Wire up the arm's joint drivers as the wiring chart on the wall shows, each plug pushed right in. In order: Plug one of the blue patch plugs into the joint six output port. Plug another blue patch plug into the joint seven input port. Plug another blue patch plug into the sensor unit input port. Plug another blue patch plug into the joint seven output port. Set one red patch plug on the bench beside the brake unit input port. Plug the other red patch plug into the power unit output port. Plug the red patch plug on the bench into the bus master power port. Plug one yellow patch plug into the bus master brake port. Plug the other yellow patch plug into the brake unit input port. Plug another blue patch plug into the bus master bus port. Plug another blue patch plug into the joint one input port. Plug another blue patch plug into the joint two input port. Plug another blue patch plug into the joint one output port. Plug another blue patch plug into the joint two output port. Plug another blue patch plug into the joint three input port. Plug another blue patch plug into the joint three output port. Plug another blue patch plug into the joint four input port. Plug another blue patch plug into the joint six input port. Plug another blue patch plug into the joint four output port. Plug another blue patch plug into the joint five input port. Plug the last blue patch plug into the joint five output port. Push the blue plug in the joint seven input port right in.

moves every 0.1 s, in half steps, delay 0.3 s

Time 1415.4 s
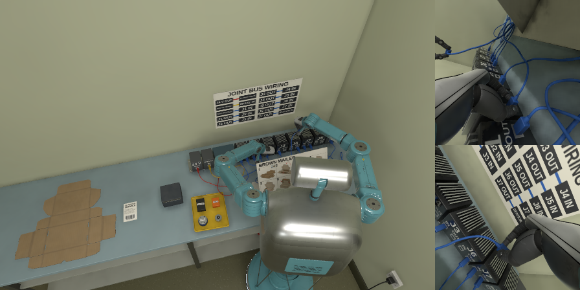C551 R616819532523597509463500593003t517534624i517559624m506545563e661771449 L567862518495594535402503479007t517467624i516436626m507455563e496793452

L501496498
L502490497m500500502
L501480496m500500502
L500472493
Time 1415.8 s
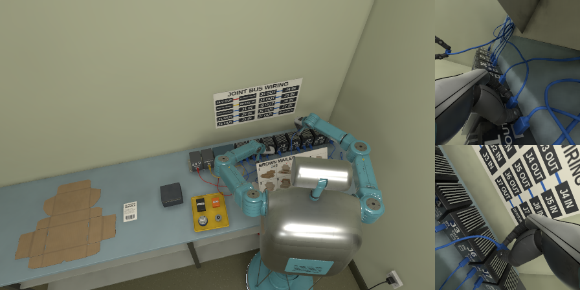C551 R616819532523597509463500593003t517534624i517559624m506545563e661771449 L567862518495594534402503479016t516474624i515431626m506455569e496793452

R509504501e507494497 L500456493494502498500
R519508501 L499440492488506496500m500501501
R531514505t502517494i501486495 L495424494478510497500
R541520507 L493416495471514496500m500501501
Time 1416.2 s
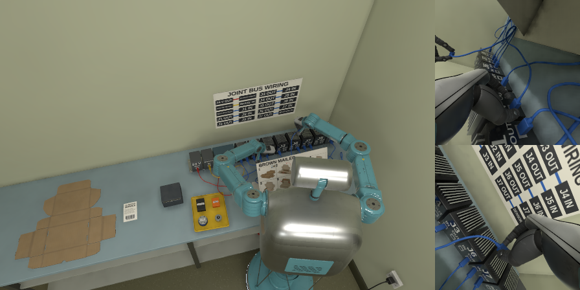C551 R616819532523597509463500593003t517534624i517559624m506545563e661771449 L567858517495594534402503479015t515474624i515432626m506455572e495791452

R546522508 L494414498468516497500
R544522507 L496422499468516497500m500500501
R535516505 L496438499475514497500
R525510503 L498458499482510497500
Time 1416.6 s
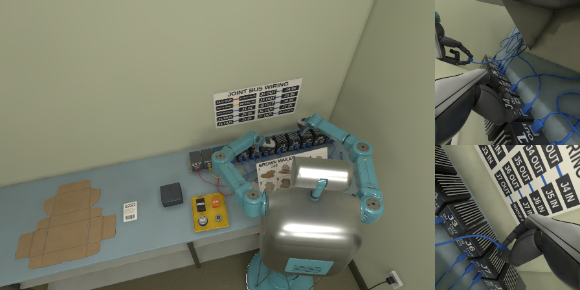C551 R623822533523597509463500593003t517534624i516559624m506545563e664771449 L566843515500598521401503485015t515474624i515432626m506456573e494785453

R513506502 L498480499490504500500
R504502501
L500500500
hold
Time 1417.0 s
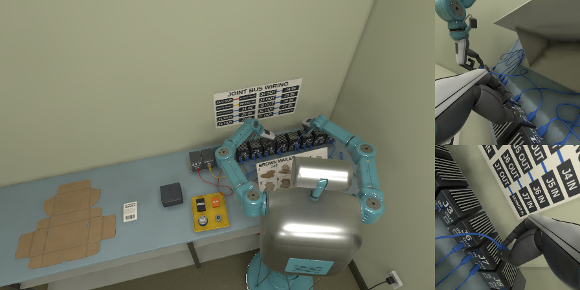C551 R630826535523597509463500593003t517534624i516560625m506545563e668774448 L566830514503600502400503495015t515474624i515432626m506456574e499781456

hold
hold
hold
hold
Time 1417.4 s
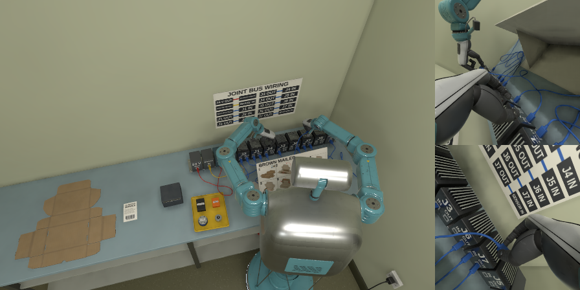C551 R631826535523597509463500593003t517534624i516560625m506545563e669774447 L565829513503600501400503495015t515474624i515432626m506456574e500780457

hold
B501496507
Rt501516494 B502488523
B504479540
B506472553
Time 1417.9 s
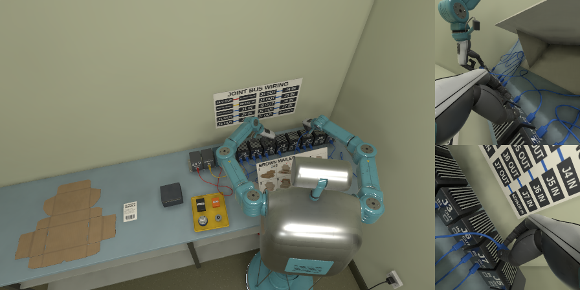C551 R631826535523597509463500593003t517534624i516560625m506545563e669774447 L565829513503600501400503495015t515474624i515432626m506456574e500780457

B507468559
B507468559
B506472553
B504479541
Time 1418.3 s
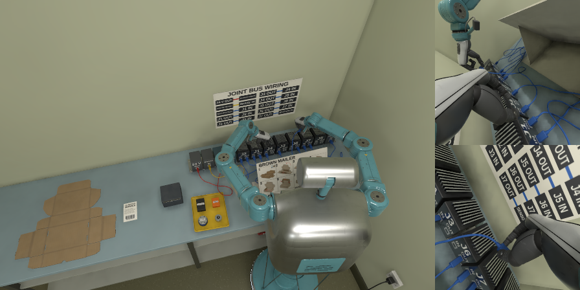C551 R618826540521597512451500587003t516535624i516560625m506545563e668774457 L556829511502600501402503482015t515474624i515432626m506456574e499780447

B502488524
B501495511
B499493514
B498485530
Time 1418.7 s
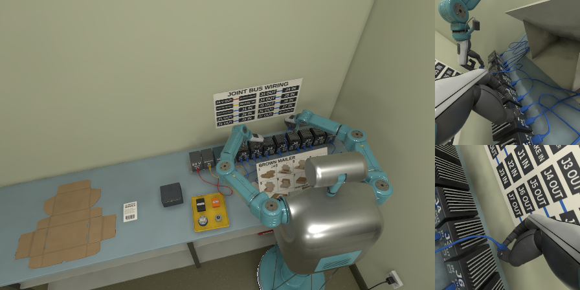C551 R604826545519597515439500579003t516535623i516560625m506545563e665774471 L547829506502600502406503467015t515474624i515432626m506456574e500780434

B498476547
B498470557
B497468561
L500500500 B497470558
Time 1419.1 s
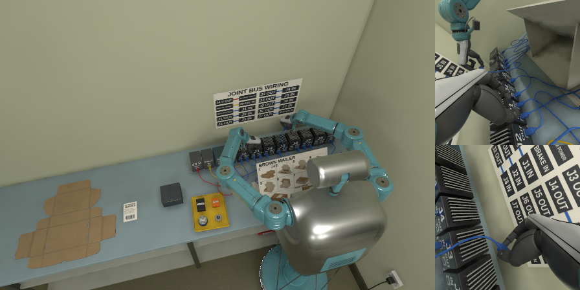C551 R596826545518597516433500574003t516535623i516560625m506545563e663774475 L542829502502600502408503461015t515474624i515432626m506456574e501780428

B498475549
B499482535
B499491517
hold
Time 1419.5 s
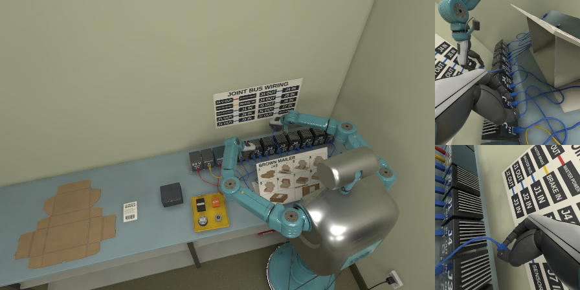C551 R579826542515597519421500561003t516535623i516560625m506545563e657774485 L534829490502600502417503445015t515474624i515432626m506456574e506780410

hold
Rt501515495i503484495
hold
hold
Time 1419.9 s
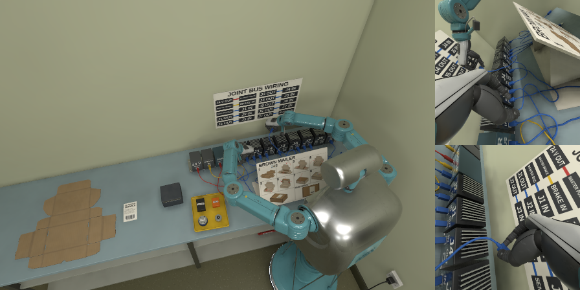C551 R575826540514597520418500557003t516535623i516560625m506545563e654774488 L532829487502600502419503441015t515474624i515432626m506456574e508780403

hold
hold
hold
hold
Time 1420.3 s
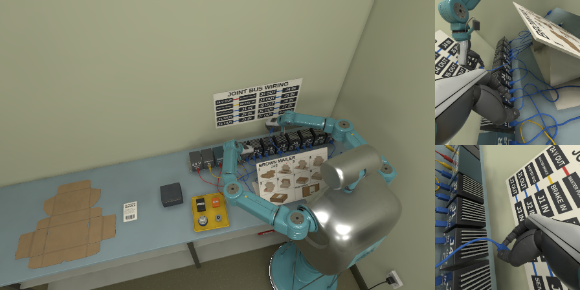C551 R575826540514597520418500557003t515535624i517560625m506545563e654774488 L532829487502600502419503441015t515474624i515432626m506456574e508780403

hold
hold
hold
hold
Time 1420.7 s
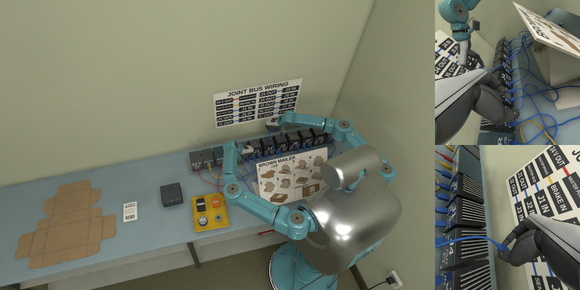C551 R575826540514597520418500557003t515534624i517560625m506545563e654774488 L532829487502600502419503441015t515474624i515432626m506456574e508780403

hold
hold
hold
hold
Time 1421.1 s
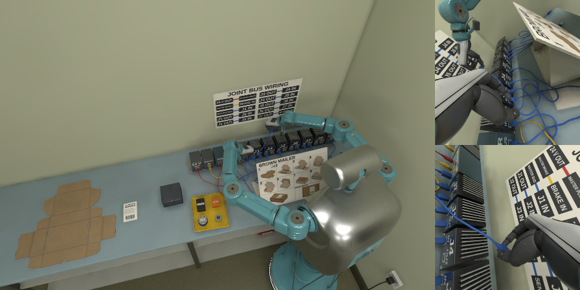C551 R575826540514597520418500557003t515535624i517560625m506545563e654774488 L532829487502600502419503441015t515474624i515432626m506456574e508780403

hold
R507496493500498500500
R517492483499492502500
R528498474496484502500
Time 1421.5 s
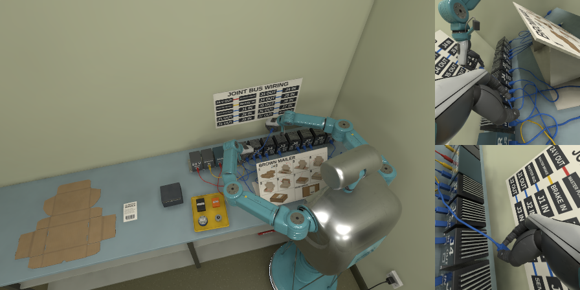C551 R575826540514597520418500557003t515535624i517560625m506545563e654774488 L532829487502600502419503441015t515474624i515432626m506456574e508780403

R535512464496476502500
R537532458497468500500
R537548458497460500500
R534562458497456500500
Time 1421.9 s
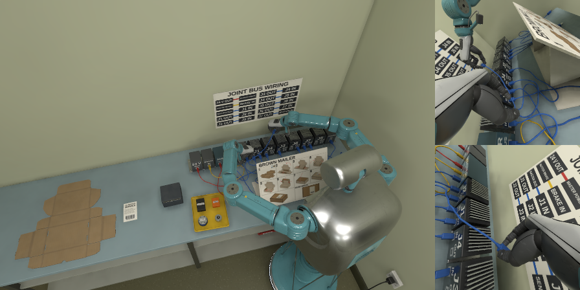C551 R579826536511597520414500550003t515535624i517560625m506545563e661774490 L532829487502600502419503441015t515474624i515432626m506456574e508780403

R533568460500454500500
R532570459500452500500e542530496
R531568460500454500500e533528494
R530564465498458499500
